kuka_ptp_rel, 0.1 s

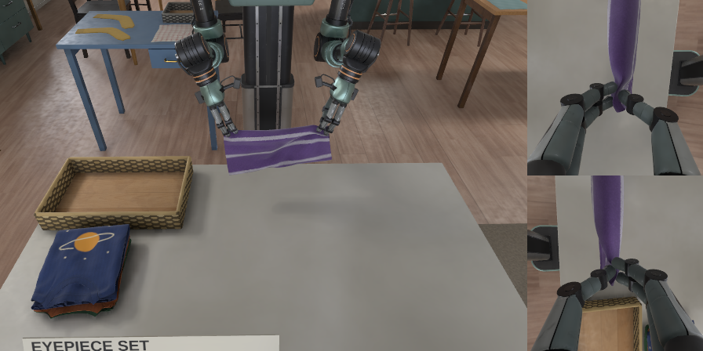R joints -8 -9 126 13 -107 1, 391 -130 268, 18 36 -92, 98 1 19, 0, tips 0 -8 145, 12 4 147, -12 8 146. L joints -8 -7 126 15 -107 3, 391 135 268, 18 -36 -92, -98 -1 -19, 2, tips 0 13 145, 12 -5 147, -12 -7 148. Torso joints 932. Base. Camera 1281 -74 872, -75 3 -66, 4 100 0

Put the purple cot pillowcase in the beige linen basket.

L: GRIP(0.0)
